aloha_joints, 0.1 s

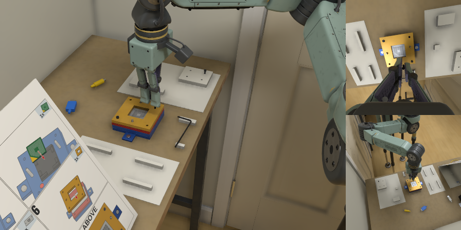R joints 89 104 -74 114 -71 98 -130, 595 -209 77, 0 0 -100, -37 -93 1, 5. Torso joints 546. Base. Camera 494 461 594, 6 -76 -64, -99 -10 3
[1.551, 1.822, -1.300, 1.982, -1.232, 1.715, -2.270, 0.04, 0.546, 0.000, 0.000, 0.000]

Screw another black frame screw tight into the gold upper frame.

[1.479, 1.797, -1.280, 1.997, -1.238, 1.733, -2.506, 0.00, 0.546, 0.000, 0.000, 0.000]
